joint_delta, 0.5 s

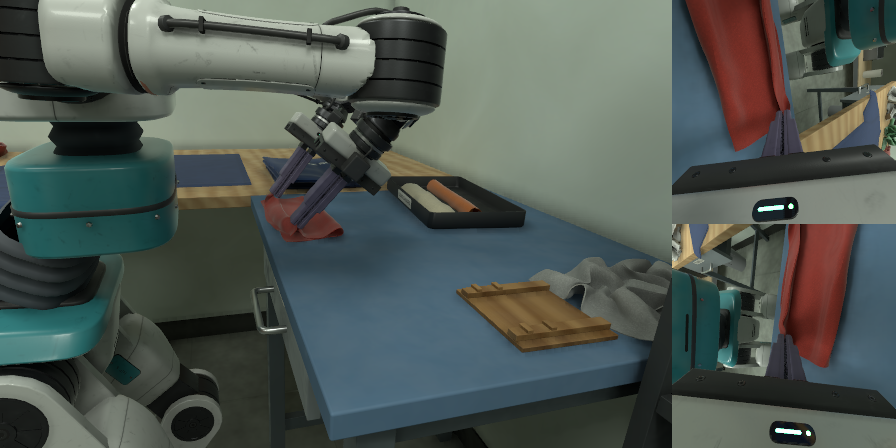R joints 88 18 -98 84 -52 84 -22, 337 7 853, -58 24 -77, 79 -4 -61, 2. L joints 94 43 -106 93 -59 101 -45, 339 230 851, -61 -2 -79, -79 5 61, 2. Torso joints 290. Base. Camera 163 -715 1087, 30 90 -31, 95 -31 3

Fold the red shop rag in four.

R516500484502485480491515 L514499486502485472491508 B500500500
